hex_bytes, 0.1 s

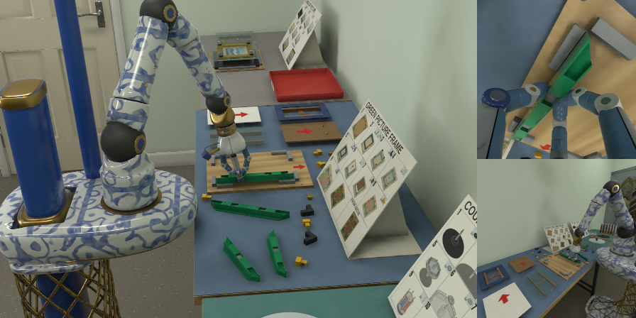R -31 865 1600, 21 98 -2, -8 3 100, 11, tips 0 -19 145, 5 9 141, -6 9 141. Base. Camera 901, -2 45 89, 100 4 0

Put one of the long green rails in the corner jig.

80280481F800800800FFF800800800800800800800800800800800800
